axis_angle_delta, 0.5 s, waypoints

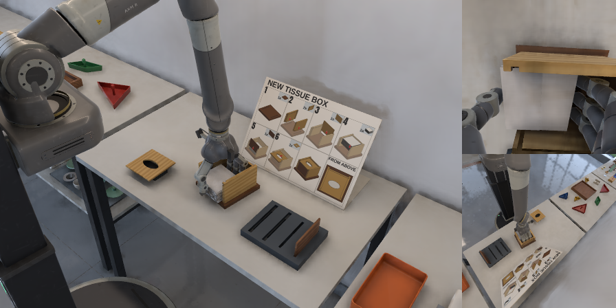R 498 -84 50, 0 0 -100, 100 -4 0, 108, tips 0 -67 176, 30 64 178, 0 64 178, -30 64 178. Base. Camera -181 -874 974, 53 58 -62, 74 -68 0

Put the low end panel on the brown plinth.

position: -0.1 -0.1 1.0; rotation: -0.03 -1.00 0.00 10.3; gripper: 10.9; thumb: 0.0 -0.1 0.0; index: 0.0 0.1 0.0; middle: 0.0 0.0 0.0; ring: 0.0 0.0 0.0
base: 0.0 0.0 0.0
